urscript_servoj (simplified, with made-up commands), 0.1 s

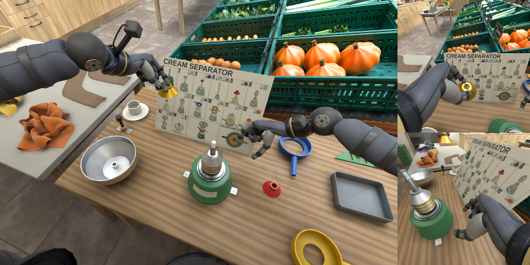R joints 62 51 -76 99 105 -44 2, 491 -92 911, -37 44 -82, 76 65 1, 36, tips 15 12 124, 15 81 126, 6 44 74, -10 40 66, -21 39 59. L joints 90 63 -86 114 69 -49 79, 570 180 1070, 9 -56 -82, -99 -16 0, 11, tips 16 -28 124, 16 -64 125, 7 -45 63, -11 -43 56, -22 -42 51. Torso joints 699. Base. Head 9 50. Camera 126 12 1406, 63 10 -77, 15 -99 0
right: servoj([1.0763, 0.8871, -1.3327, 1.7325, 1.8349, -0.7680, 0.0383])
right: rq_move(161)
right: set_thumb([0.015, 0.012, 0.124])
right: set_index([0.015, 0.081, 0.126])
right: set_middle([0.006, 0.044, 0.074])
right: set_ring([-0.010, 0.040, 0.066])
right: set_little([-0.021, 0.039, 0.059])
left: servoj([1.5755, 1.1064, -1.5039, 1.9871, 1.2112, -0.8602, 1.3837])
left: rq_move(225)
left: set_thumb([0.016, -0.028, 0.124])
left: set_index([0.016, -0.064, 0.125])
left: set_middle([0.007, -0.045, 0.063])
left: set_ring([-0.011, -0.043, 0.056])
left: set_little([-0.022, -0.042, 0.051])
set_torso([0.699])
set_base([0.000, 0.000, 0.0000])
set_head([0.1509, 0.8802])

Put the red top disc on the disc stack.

right: servoj([1.0578, 0.9121, -1.3213, 1.7393, 1.8566, -0.7760, -0.0009])
right: set_little([-0.022, 0.039, 0.059])
left: servoj([1.5758, 1.1040, -1.5001, 2.0076, 1.2178, -0.8619, 1.3781])
left: rq_move(255)
left: set_thumb([0.016, -0.039, 0.121])
left: set_index([0.017, -0.053, 0.122])
left: set_ring([-0.010, -0.043, 0.056])
left: set_little([-0.021, -0.041, 0.051])
set_base([0.000, 0.000, -0.0001])
set_head([0.1527, 0.8802])
